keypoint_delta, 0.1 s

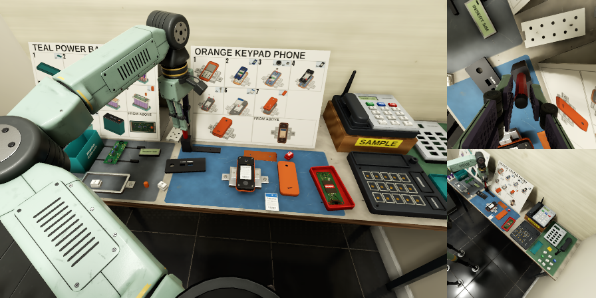R -119 399 515, 0 100 0, 46 0 89, 22. Base. Head 4 45. Camera 1319, 0 71 70, 100 0 0

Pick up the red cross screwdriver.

R500503500 B500500500
